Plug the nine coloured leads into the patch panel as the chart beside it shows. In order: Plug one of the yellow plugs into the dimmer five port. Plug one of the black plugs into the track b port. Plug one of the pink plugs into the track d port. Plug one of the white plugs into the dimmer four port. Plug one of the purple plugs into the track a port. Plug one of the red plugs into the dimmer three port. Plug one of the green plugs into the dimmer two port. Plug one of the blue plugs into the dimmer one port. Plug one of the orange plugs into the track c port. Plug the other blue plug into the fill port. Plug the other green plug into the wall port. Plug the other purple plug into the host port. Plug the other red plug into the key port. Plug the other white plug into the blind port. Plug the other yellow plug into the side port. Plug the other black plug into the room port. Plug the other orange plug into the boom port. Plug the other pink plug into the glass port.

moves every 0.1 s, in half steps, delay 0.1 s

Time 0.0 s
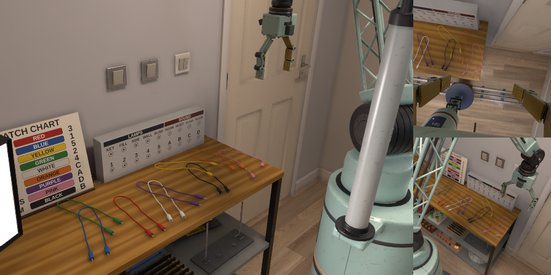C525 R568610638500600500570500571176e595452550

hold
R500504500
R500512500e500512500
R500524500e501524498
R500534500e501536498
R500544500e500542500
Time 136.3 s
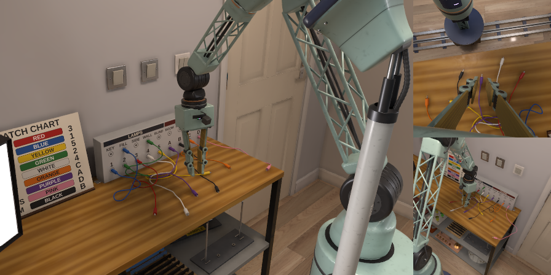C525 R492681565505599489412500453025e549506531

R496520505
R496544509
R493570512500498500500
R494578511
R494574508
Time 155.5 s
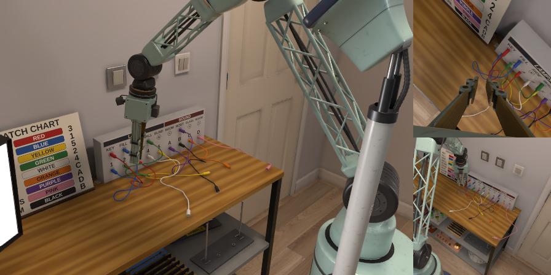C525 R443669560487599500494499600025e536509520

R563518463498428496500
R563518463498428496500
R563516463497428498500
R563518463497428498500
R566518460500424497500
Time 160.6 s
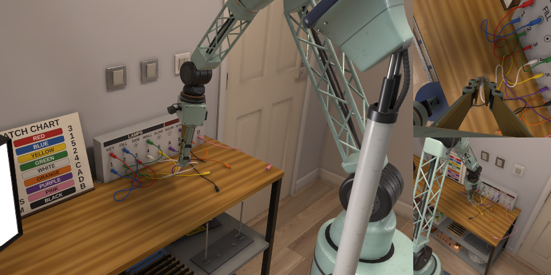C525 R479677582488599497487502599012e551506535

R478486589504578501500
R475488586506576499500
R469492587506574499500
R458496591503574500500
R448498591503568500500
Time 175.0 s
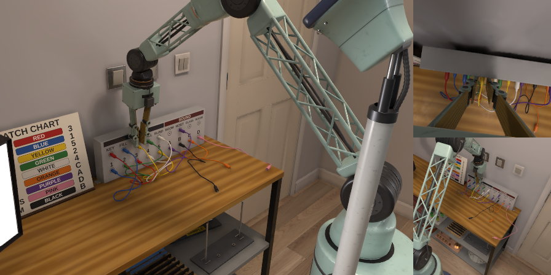C525 R438668600491599508569500572025e530521539

R572482445500456500500
R568502457498438499500
R565508467497432498500
R561510473498430496500
R560512478498430496500
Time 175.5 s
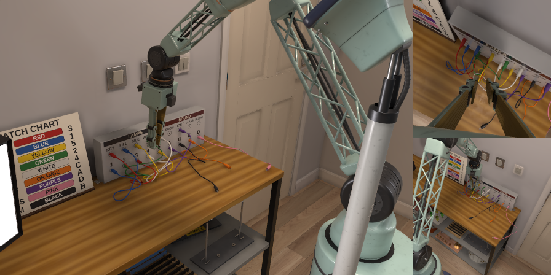C525 R454666590487599505530499595025e543510533

R560514480498432496500
R559512485497434498500
R559514485497432498500
R562516484500430497500
R562516484500430497500
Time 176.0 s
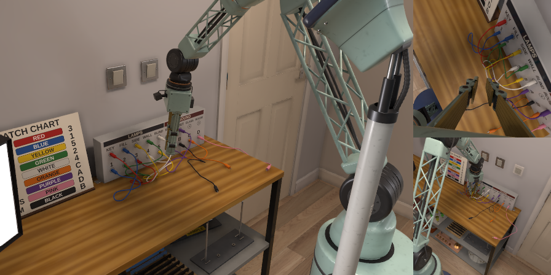C525 R470670585488599497468499595025e551507534

R563516483500428497500
R567516485500426497500
R566514483498426499500
R568516484498424496500
R571518483500420497500
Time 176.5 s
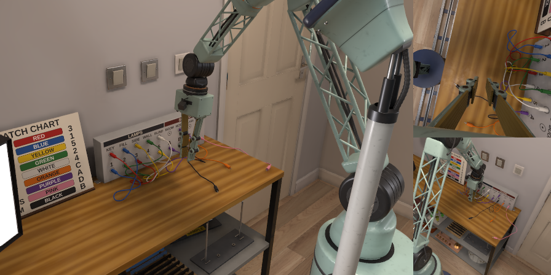C525 R489675580493599490412499548025e556505535

R572518482500418497500
R577516481500418497500
R575518481501430496500
R571516483501446496500
R555512487500468497500
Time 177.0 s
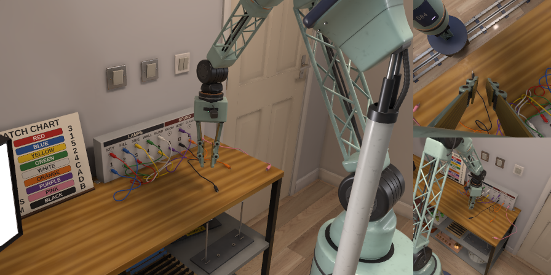C525 R508679575501599488401499484025e561502535

R537510491500486497500
R518506496500496497500
hold
hold
hold
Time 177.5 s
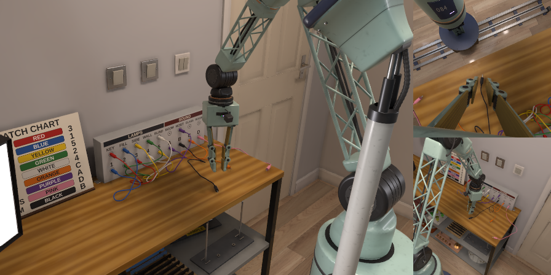C525 R514681574502599488403499478025e562502535

hold
R500502500
R499520504
R496542509
R492568514
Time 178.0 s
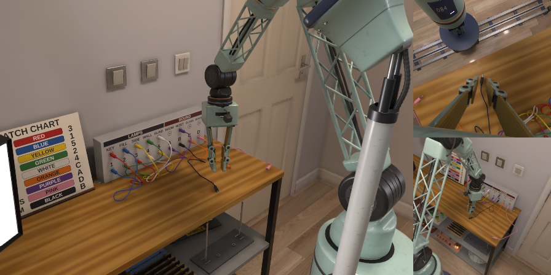C525 R513685575502599488403500478025e559504538

R492578514
R494574511
R498562506
R499544502
R500532500
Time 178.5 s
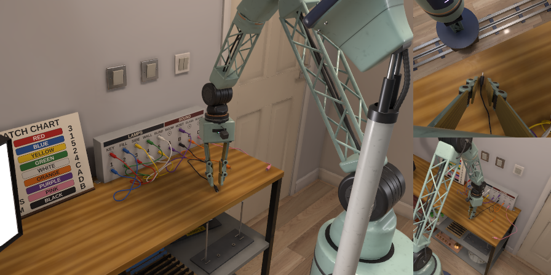C525 R512701577503599487403500478025e549514549

R501514498
hold
R500500500500500500490
R500500500500500500475
hold
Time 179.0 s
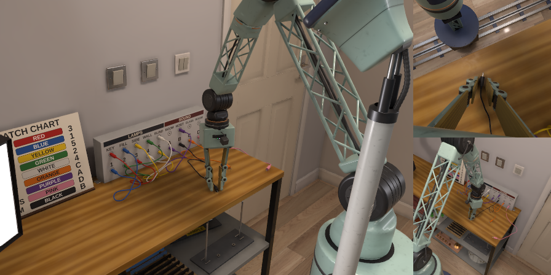C525 R512704577503599488403500478019e548515550

R500500500
hold
hold
R500478500
R499452504500504500500
R503424522500526500500
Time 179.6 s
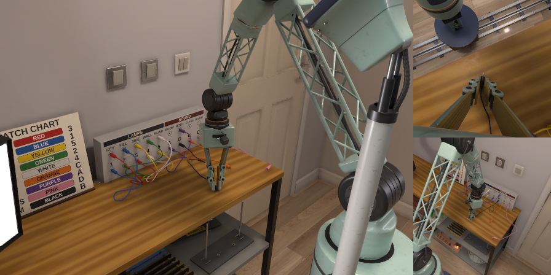C525 R512701577502599488402500478012e551512547

R505418546500552500500
R508430569498574499500
R507454586498586499500
R507472596498592499500
R510478598500594500500
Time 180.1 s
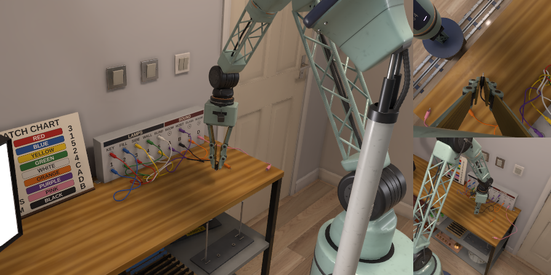C525 R513684593496599488406500535012e564507549

R509480600503594500500
R509480597504592498500
R508480594504592498500
R508482594504590498500
R507482593504586501500
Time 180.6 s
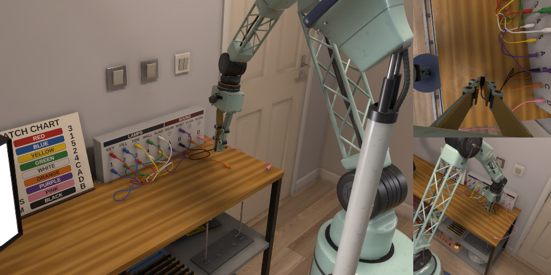C525 R516678621488599495472502596012e569509556

R503484588503582500500
R500486583504580498500
R491490581504576498500
R484492581504574498500
R472496587506572499500
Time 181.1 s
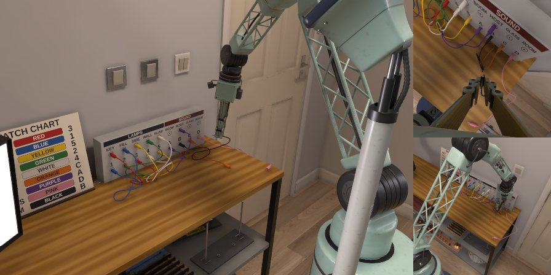C525 R515675640489599503536502593012e569513563

R459500590504568501500
R448506581504546501500
R445508569504520501500
R451508551
R466506535
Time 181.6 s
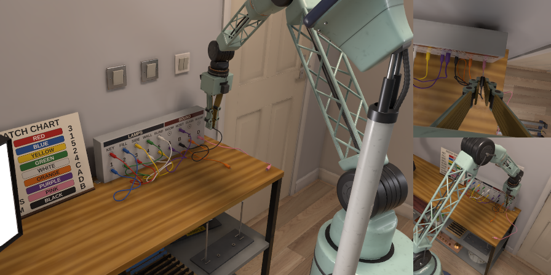C525 R504675661492599507571500571012e561523573

R482506517503500502500
R494502505
hold
hold
hold
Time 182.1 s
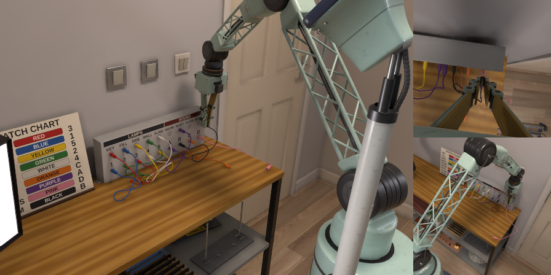C525 R501675664491599509571500571012e560524574

hold
hold
R498504499507500508500
R497506500513500512500
R498502503513500512500
R495500506
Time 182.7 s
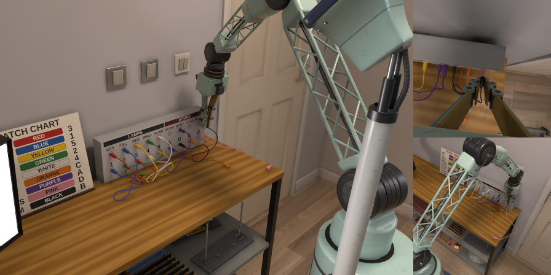C525 R500676664486598514571500571012e562522572

R492500507
R491500508
R491500508
R491500508
R488500509
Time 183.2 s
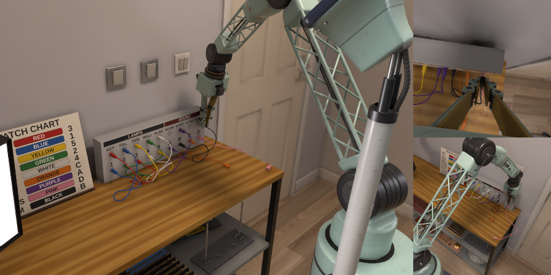C525 R499676666485598514571500571012e561523573

R491500508
R490500510
R488500513
R485500513
R483500515
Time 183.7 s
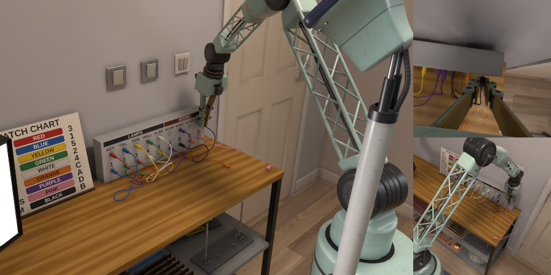C525 R498676667485598515571500571013e560524574

R485500513
R486500512
hold
hold
R485500513
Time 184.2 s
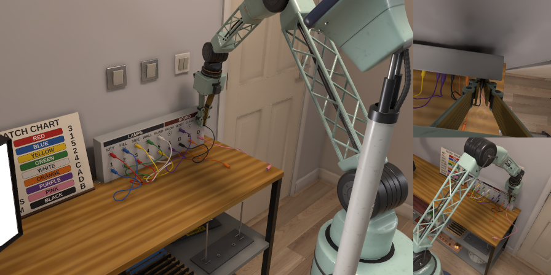C525 R497676668486598514571500571012e559525575

R482500517
hold
hold
R481502518
R478502519
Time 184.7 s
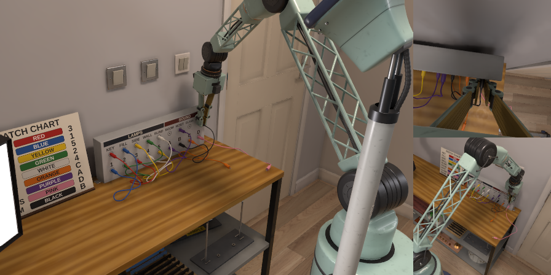C525 R497676668487598513571500571012e559526575

hold
hold
R476502522
R475502523
hold
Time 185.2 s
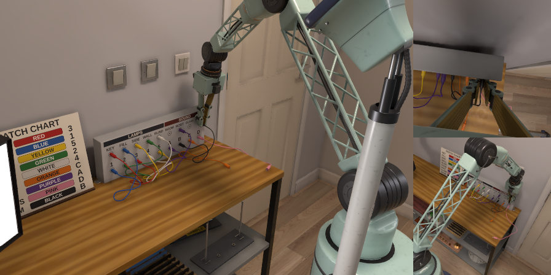C525 R497676668488598512571500571012e558526576

R475502523
hold
hold
R472502527
R471502528
hold
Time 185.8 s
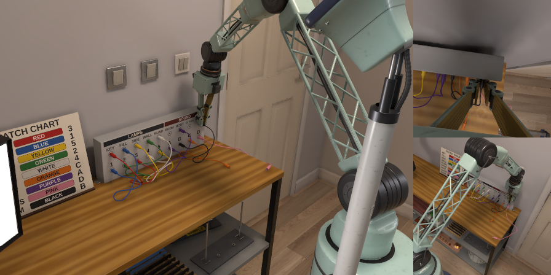C525 R497676668488599512571500571012e558527576

hold
R485502513
R496500502508500509510
R500500500507500508506
hold
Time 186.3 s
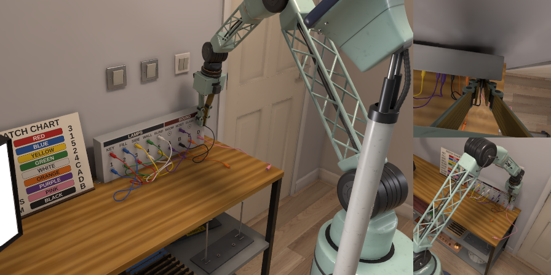C525 R497676668486598514571500571012e559525575

hold
R498498499
R508498489
R521500479
R529500472
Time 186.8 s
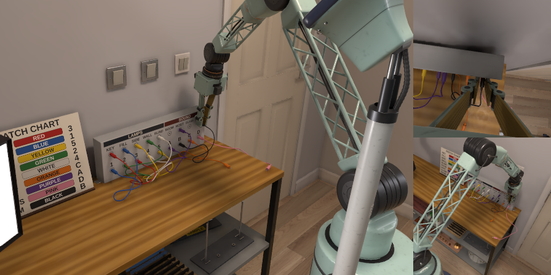C525 R499676666484598515571500571018e561523573

R529500472
R519500482
hold
hold
R497500500500500497491
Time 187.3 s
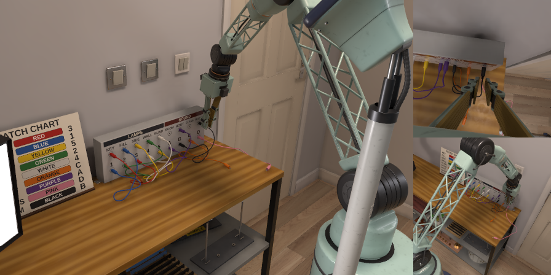C525 R503676662484597516571500571018e564520570

hold
hold
hold
hold
hold
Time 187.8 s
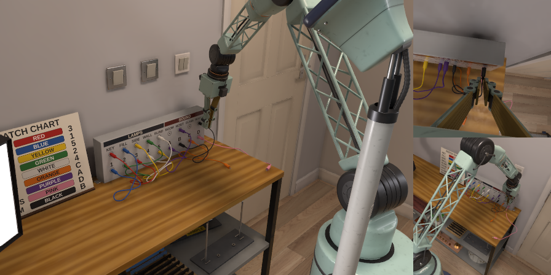C525 R502676662485598516571500571009e563520570

R498500503
R494500508
R491500508
R490500510
R488500513
R486500515
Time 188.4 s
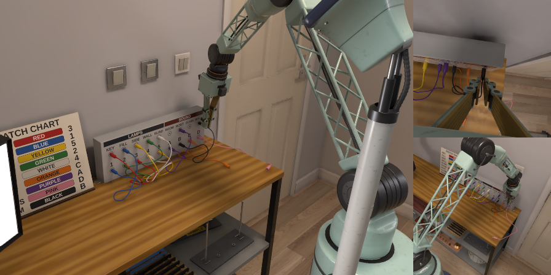C525 R502676663486598514571500571009e562521571

R484500518
R480502520
R480502520
hold
R481502521505500506500
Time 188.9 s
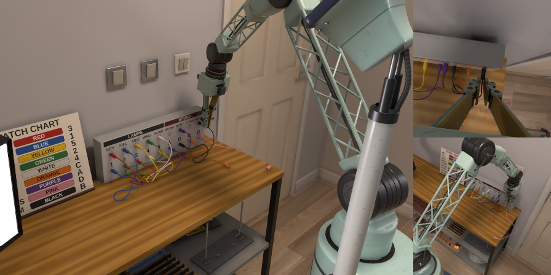C525 R502676663488598513571500571009e561522572

hold
hold
R477504523
R476504525
hold
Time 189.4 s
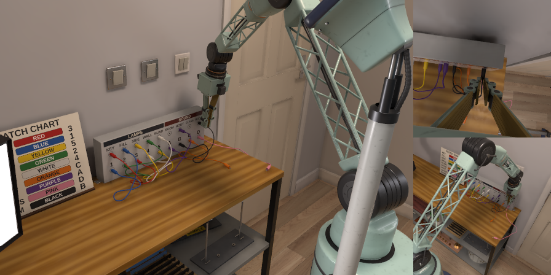C525 R502676663487598512571500571009e561522573

hold
R489504512
R499504502
R501504498
hold
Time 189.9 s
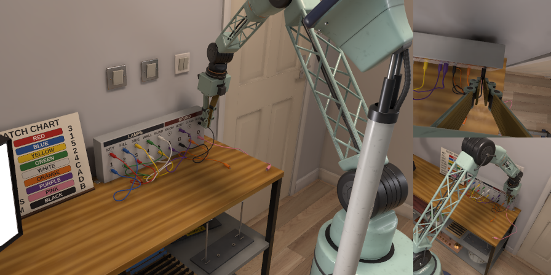C525 R502676663485598515571500571009e563521571

hold
hold
R500500500500500500517
hold
hold
hold
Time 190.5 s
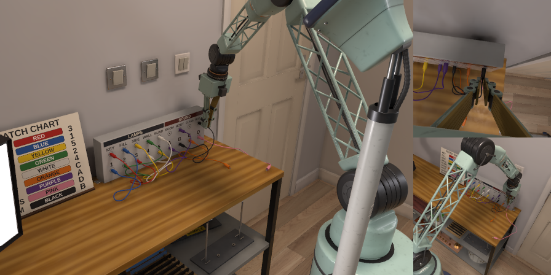C525 R502676663485598515571500571015e563521571

hold
hold
R501488498
R505468494
R521452479500504500500
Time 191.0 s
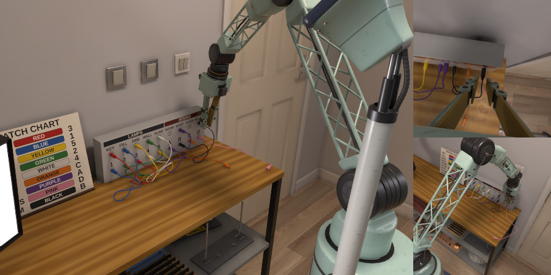C525 R502673663485598515571500571026e564519569

R547450455500514500500
R553462447498530499500
R540480458498546499500
R522500474497558498500
R519504479495562496500
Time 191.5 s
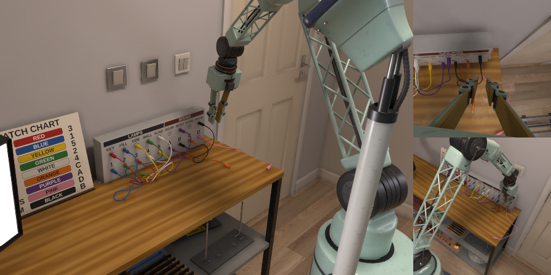C525 R512666652489598519589501545026e570510558

R516504479495562496500
R514506478497560498500
R513506477497562498500
R515508477497566498500
R515510477497568498500
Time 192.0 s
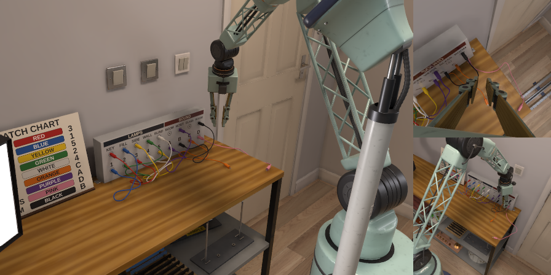C525 R517667646503598519599500483026e567509555

R513510473497570500500
R512512474497574500500
R513514473497578500500
R512516471497582500500
R514516468496584502500
